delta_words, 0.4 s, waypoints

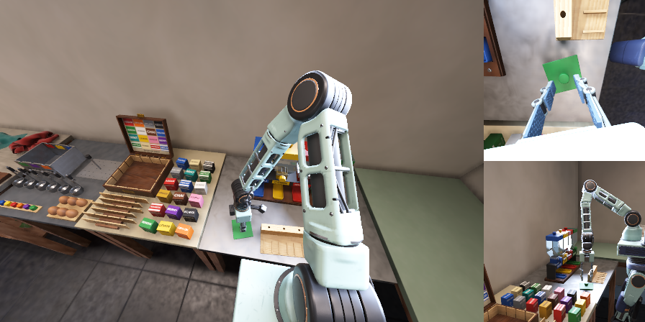R 0 755 299, 0 100 0, 14 0 -99, 46. Base. Camera 831, 0 74 68, 100 0 0

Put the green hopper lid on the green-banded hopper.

R right 1 down 37 away 1 tipaway 1 ccw 1 tipright 1
